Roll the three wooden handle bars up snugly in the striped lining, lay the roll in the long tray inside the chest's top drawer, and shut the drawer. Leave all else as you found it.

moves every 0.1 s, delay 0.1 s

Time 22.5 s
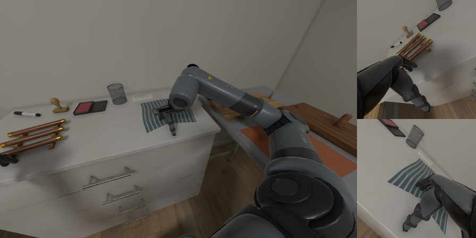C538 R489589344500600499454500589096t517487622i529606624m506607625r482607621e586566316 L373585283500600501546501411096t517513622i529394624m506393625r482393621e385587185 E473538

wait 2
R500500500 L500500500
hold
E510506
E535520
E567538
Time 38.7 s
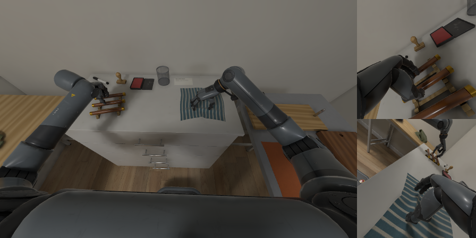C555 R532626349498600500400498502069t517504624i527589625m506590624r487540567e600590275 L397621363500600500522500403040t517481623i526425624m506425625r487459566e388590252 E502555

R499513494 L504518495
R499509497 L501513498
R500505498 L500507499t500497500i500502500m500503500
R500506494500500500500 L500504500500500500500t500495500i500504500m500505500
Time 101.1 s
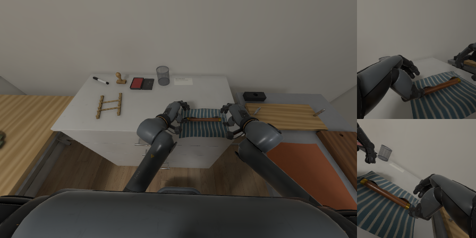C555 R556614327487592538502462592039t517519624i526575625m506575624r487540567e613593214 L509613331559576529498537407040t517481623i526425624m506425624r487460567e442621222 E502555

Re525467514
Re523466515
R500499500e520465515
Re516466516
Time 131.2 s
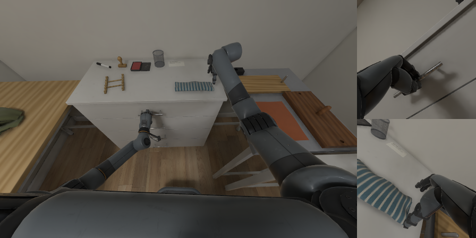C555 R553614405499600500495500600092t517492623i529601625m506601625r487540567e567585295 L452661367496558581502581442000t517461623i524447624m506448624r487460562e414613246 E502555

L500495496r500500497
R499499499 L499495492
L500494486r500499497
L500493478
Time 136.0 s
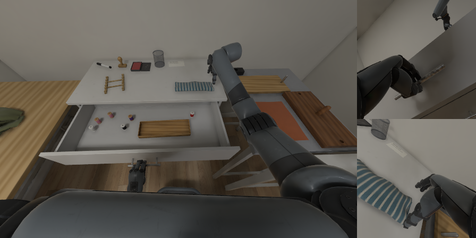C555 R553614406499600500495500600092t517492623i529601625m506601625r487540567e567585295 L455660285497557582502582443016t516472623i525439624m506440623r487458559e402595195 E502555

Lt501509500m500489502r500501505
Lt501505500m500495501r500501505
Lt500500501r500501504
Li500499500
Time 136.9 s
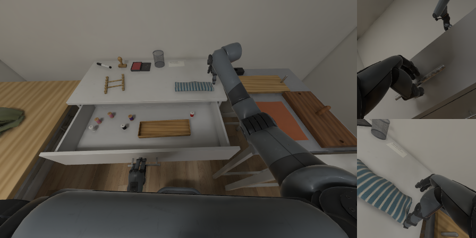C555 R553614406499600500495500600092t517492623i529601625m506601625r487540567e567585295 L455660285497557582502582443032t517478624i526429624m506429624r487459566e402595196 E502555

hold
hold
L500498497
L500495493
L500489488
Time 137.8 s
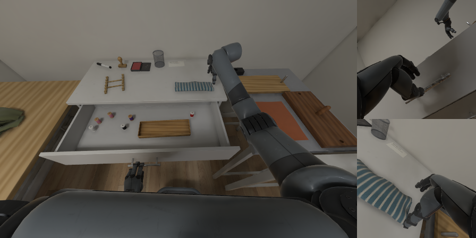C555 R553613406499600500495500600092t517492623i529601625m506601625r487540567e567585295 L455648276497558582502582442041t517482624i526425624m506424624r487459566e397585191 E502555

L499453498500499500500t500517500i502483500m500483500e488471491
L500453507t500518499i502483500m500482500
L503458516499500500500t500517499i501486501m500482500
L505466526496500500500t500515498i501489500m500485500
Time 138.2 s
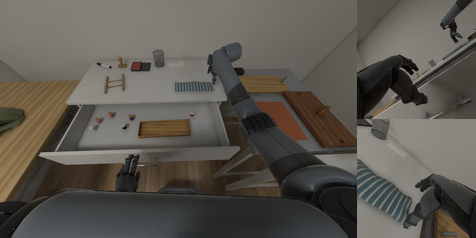C555 R553613406499600500495500600092t517492623i529601625m506601625r487540567e567585295 L456628278497559581502581441084t517503623i528403625m506402625r487459566e392574189 E502555

L507475538494500500500
L510482547493500500500i501495498
L511484550493499499500
L511484550492499499500
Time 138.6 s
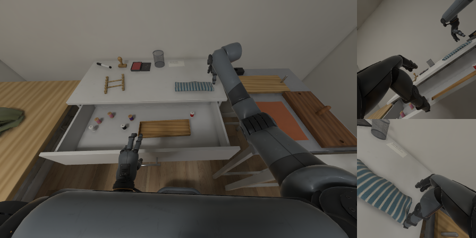C555 R553613406499600500495500600092t517492623i529601625m506601625r487540567e567585295 L460620297496567574503574433096t517512622i529398625m506393625r487459566e396583190 E502555

L512484550492500499500
L512484551492501500500e531551529
L512485551492501500500e526549547
L513486551491500499500e522543560
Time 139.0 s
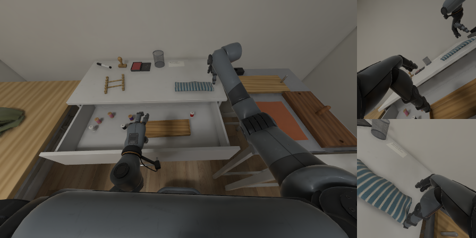C555 R553613406499600500495499600092t517492623i529601625m506601625r487540567e567585295 L464613319497576565503565424096t517512622i529398625m506393625r487459566e409605202 E502555

L513487551491500499500e521535568
R500501500 L514488551491500500500e521526571
R500502500 L516492550490500500500e523518572
R500504500t500496499i500504499m500505500 L518496550489500500500
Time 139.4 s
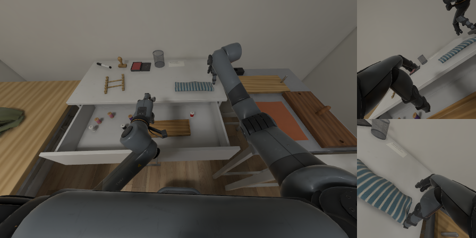C555 R553614406499600500496500600092t517492623i529601625m506601625r487540567e567585295 L470609341498584554504554416096t517512622i529398625m506393625r487459566e418617232 E502555

R499508499t500495498i501505498m500506500 L520501550488501500500
R499510499 L521504551487500500500
R500508499500500499500 L522506551487500500500
R500505500 L522506550487500500500e527484557
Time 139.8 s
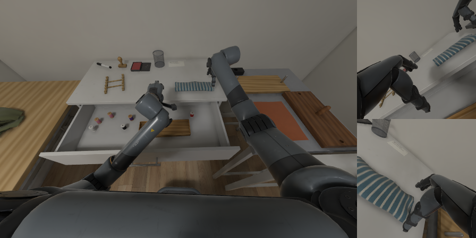C555 R553618405500600500496500600096t517487621i529603625m506607625r487540567e567587294 L479610362498593537504537407096t517512622i529398625m506393625r487459566e431616259 E502555

R500503500 L521506550487500500500e526479554
L521506550487500499500e524472553
L521506551487500499500e519464553
L520506550488500500500e518458551
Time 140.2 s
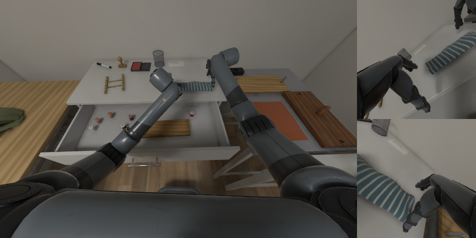C555 R552618405500600501496500600096t517487621i529602625m506607625r487540567e567587294 L488613384499598517504517402096t517512622i529398625m506393625r487459566e441604283 E502555

L519506548489500500500e520454546
L516505541490499500500e520453538
L511503529493499499500e516461527
L506501518496499499500e510474515
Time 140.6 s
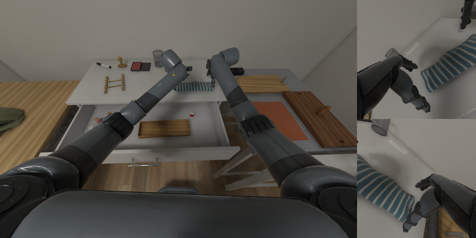C555 R552619405500600500496500600096t517487621i529602625m506607625r487540567e567587294 L495616400500600502504502400096t517512622i529398625m506393625r487459566e449585299 E502555

L501500508
hold
hold
hold
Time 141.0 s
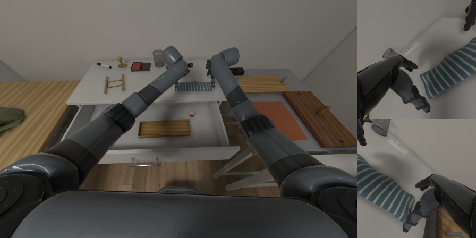C555 R553618405500600500496500600096t517487621i529602625m506607625r487540567e567587294 L495615403500600501505501400096t517512622i529398625m506393625r487459566e450582301 E502555

hold
hold
L500500500
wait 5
R500503499 L501505502
R500507499 L502511503
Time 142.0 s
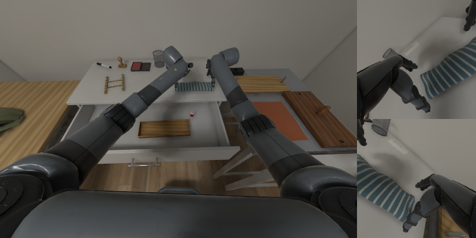C555 R553619405500600500496500600096t517487621i529603625m506607625r487540567e567587294 L496616403500600501505501400096t517512622i529398625m506393625r487459566e451581301 E502555

R500513499 L502517504
R500518499 L502521504500500501500
R500520499 L501521503
R500518500 L501518501
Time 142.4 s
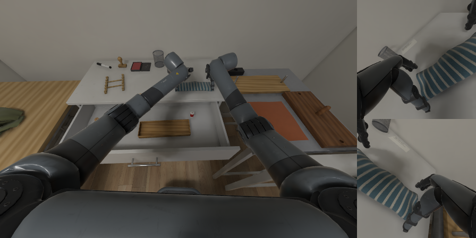C555 R553626405500600500496500600096t517487621i529603625m506607625r487540567e566589293 L496625405499600500505500400096t517512622i529398625m506393625r487459566e454582301 E502555

R500513500 L501513500
R499508499 L500508500
L499504500
R500501500
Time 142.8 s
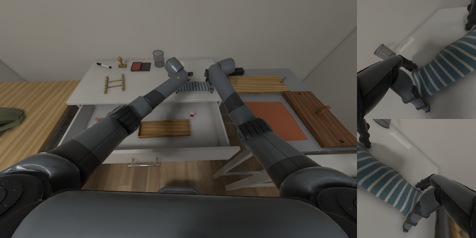C555 R552630405500600500496500600096t517487621i529603625m506607625r487540567e566590292 L496629405499600500505500400096t517512622i529398625m506393625r487459566e455582300 E502555

hold
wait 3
R500501499 L501500500
R500502499 L502501500
R500503500 L502502499
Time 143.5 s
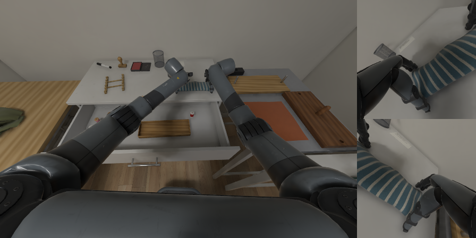C555 R552630405500600500496500600096t517487621i529603624m506607625r487540567e566590292 L496629405499600500505500400096t517512622i529397625m506393625r487459566e455582300 E502555

Rt500505502i500500501m500498500 L501503500t500493502i500499500m500502500
R500503500t500510502i499495500m500493500 Lt500487502i500505500m500508500
Rt500514501i499489500m500488500 Lt500483501i499511500m500513500
Rt500511501i499488500m500487501 Lt500487500i499511500m500513500
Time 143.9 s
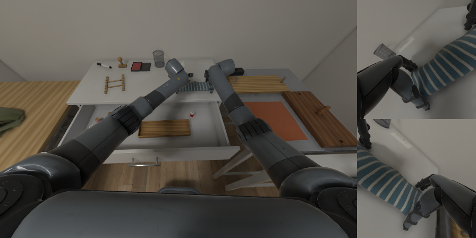C555 R552631405500600501496499600093t517493623i528599625m506605624r487540567e566590293 L497630405499600501505501400089t517504624i528401625m506396624r487459566e455582300 E502555

Ri499488500m500486501 L500503499t500489500i499510500m500513501
R501504500i499488500m500487500 Lt500487500i499511499m500513500
Rt501506499i499488500m500488500 L500504501i499511500m500512500
Rt500509499i499494500m500488500 Li499511500m500512500
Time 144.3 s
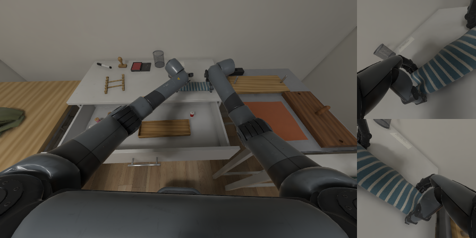C555 R552630405500600501495499600070t516500624i527584625m506589624r487540567e566590293 L497630405500600501505501400062t516492623i527415625m506413624r487459566e456582301 E502555

Rt500511500i500495500m500489500 Lt501494500i500505500m500505500
Rt500512500i500495500m500495500 Li500505500m500505500
R500504500t500512500m500495500 Lt501496500m500504500
Rt501510500i500495499m500497499r500500499 Lm500503500
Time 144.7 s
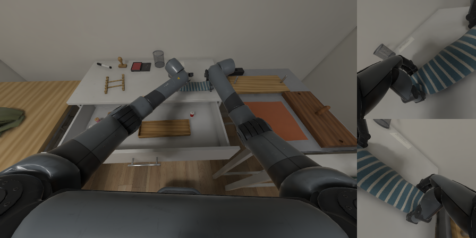C555 R553630405500600501495499600054t516508624i526579625m506578625r487540567e566590293 L497630405500600501505501400051t516488623i526421625m506422624r487459566e456582301 E502555

Rt502520498i499490499m500490498r500500497 Lt501495500
Rt503529495i499485497m500486496 Lt500499500i500501500
Rt502525495m500488497r500500497 Lt501491499i500505499m500504499
Rt501513497i499491499m500492499r500500497 Lt502481498i499509499m500509498r500500497
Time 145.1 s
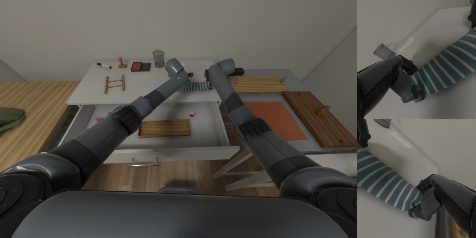C555 R552630405500600500496500600020t518530621i525567623m506566622r487540564e566590293 L497629405500600501505501400049t516488623i526422625m506424624r487459566e456582301 E502555

Rt500500501m500496502r500500497 Lt502476496i499512498m500510497
R500503501t500494502i500498501m500499502r500500497 Lt502481497m500508498r500500497
Ri500498501m500499501r500500497 Lt500493499i499506499m500504500r500500497
R501504499499500500500t500496502i500498501m500499501 Lt500503501i500503500
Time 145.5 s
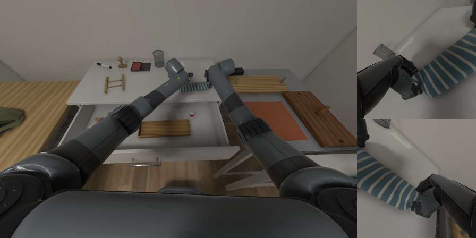C555 R552630405500600501496499600013t518532621i525562623m506562623r487540560e566589293 L497630405500600501505501400017t518466620i526431623m506434622r487459563e456582300 E502555

Rt499496502i500499501r500501499 Lt499506502i500502501m500500502r500500497
Rr500501501 L500504499r500500497
Ri500498500m500499500r500501502 Lt500504501r500499498
Rr500500503 Lr500499500
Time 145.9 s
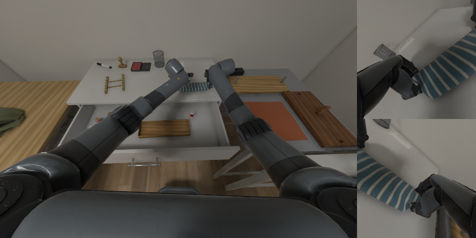C555 R552630405500600501496499600015t518530623i525562624m506561624r487541559e566589293 L497630405500600501505501400022t517472622i525432624m506435624r487459559e455583301 E502555

R500505500r500499503 Lt500502501r500500502
Rr500499503 Lt500503501r500500503
Rr500500503 Lr500501503
Rr500500502 Lr500500503
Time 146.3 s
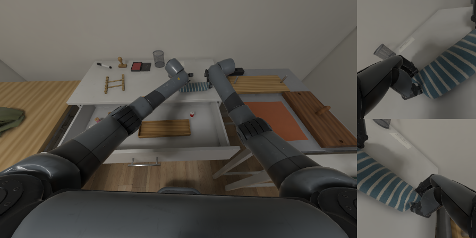C555 R552630406500600501496499600014t517530623i525561624m506560624r487540563e566589293 L497630405500600501505501400022t517472623i525432624m506435624r487459561e455582301 E502555

Rt500497501 Lm500500501
Rr500500501 Lr500500502
hold
Rm500499501
Lr500500501
R501504499 L501505500
Rt499498501i500498500r500500501 L502505500
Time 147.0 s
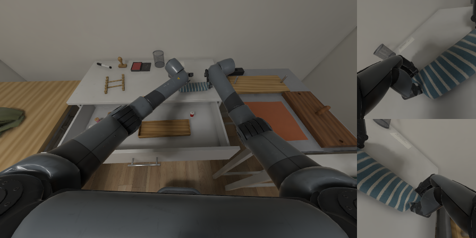C555 R552630405500600500496500600014t517530623i525561624m506560625r487541565e566589293 L497630405500600501505501400023t517472623i525432624m506435625r487459565e456582301 E502555

L503505499
Rt500499500i500497500m500499499 L503504499t500502501m500501500
R501504500t500507498i499493499m500494498r500500499 Lt501494499i500505499m500504498
Rt501517495i499489497m500490496r500500497 Lt502484496i499510498m500509497r500500498
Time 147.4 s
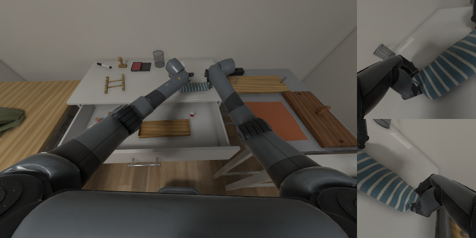C555 R553630405500600500496500600013t517530623i525560625m506559624r487541566e566589293 L498630405500600501505501400022t516472623i525433624m506435625r487459565e456582301 E502555

R501503500t503526490i499485494m500487494 Lt504474491i499514496m500513494r500500497
Rt503525490i499486494m500488494r500500497 Li499513497m500511496
R500503500i499487495r500500497 Lt502485494i499511497m500508497r500500497
Lr500500497
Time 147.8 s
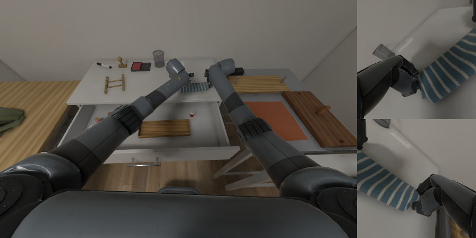C555 R553630405500600500496500600001t515536622i524555624m506553623r487541562e566589293 L498630405500600501505501400000t517457619i525441623m506446621r487459562e456582300 E502555

Rt505522491i499487495m500489495r500500497 Lt502486495i499511497m500506498
Rt505523491 Lt502485494i499512496m500507497r500499497
Ri499487495r500501497 Lm500508497
Ri499486495m500488495 Lt502484493i499513496r500499498
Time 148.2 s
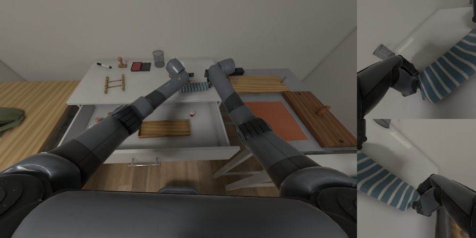C555 R552630405500600500496500600001t515536622i524554624m506553623r487541559e566589293 L498630405500600501505501400000t517457620i525442624m506447621r487459559e456582301 E502555

Rt505524490m500487494r500501498 L501503500m500508497r500499498
R500502500i499486494r500501499 L501502500m500508496
R500501500t505525490i499486494m500487493r500501499 L500501500t503482493i499513495m500509496
R501500500 L500500500
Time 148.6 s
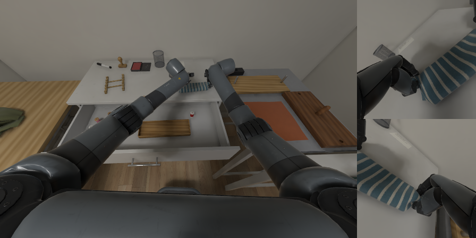C555 R552630405500600500496500600000t514536622i524553624m506553624r487542557e566589293 L498630405500600501505501400000t517458620i524442624m506448622r486457557e456582301 E502555

R501499500i499486494 L500499499i499514495
R500498500i499486494 L500497500m500510496
R500494500 L500494500t503481491m500510495
R500490500t506525489i499486494m500487493 L501490500i499515494m500510495
